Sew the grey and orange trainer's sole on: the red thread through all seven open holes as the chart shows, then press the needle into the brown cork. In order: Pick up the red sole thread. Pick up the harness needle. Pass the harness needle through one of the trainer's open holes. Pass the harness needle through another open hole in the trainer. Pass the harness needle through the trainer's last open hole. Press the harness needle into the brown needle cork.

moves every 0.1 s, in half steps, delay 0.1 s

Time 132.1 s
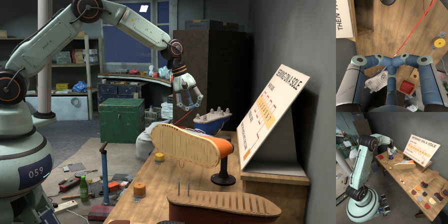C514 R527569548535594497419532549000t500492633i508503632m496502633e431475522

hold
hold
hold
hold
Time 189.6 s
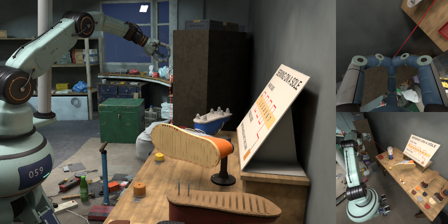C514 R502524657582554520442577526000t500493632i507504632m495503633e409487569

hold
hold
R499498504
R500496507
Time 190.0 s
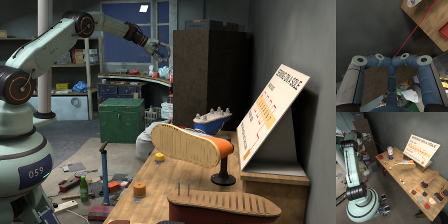C514 R502524658582554520443577526000t500493632i507504632m495503633e409487570

R500498510
R500498510
R499498512
R499496509
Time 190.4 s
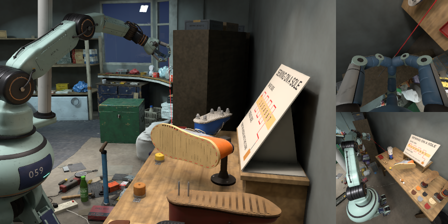C514 R502523660582554520442577526000t500493632i507504632m495503633e409489572

R499498504
hold
hold
hold
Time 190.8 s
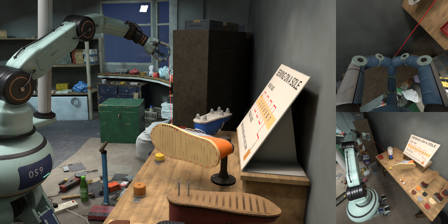C514 R502523660582554520443578526000t500493632i507504632m495503633e409490572

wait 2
R502500480507508505500
R506502456514518512500
R510504426524528519500
R513506407531538522500
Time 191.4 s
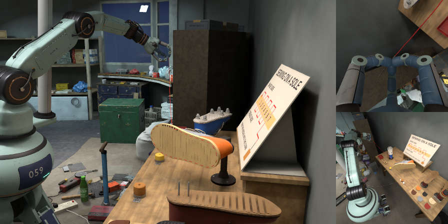C514 R503523654580557517441572537000t500493632i507504632m495503633e409487569

R514506395536546522500
R514508388539552525500
R514508388540554523500
R513506390540556520500
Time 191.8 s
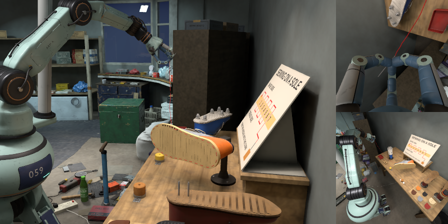C514 R506525627574567507454542578000t500493632i507504632m495503633e411473553

R515508391536558518500
R514508395536558515500
R514508395537560513500
R513506397535560512500
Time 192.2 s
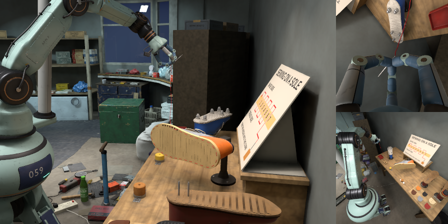C514 R509527603566575497491512599000t500493632i507504632m495503633e411466541

R513506400535560509500
R513508400533560508500
R513508400531562507500
R514506403531562504500
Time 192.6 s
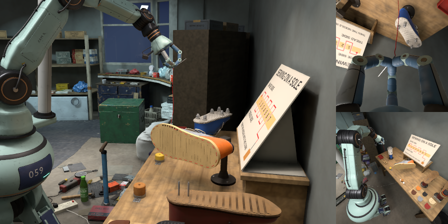C514 R511529581558581489536486592000t500493632i507504632m495503633e411462532

R514506405530562502500
R513508404530564502500
R513508404529564501500
R513508404529564501500
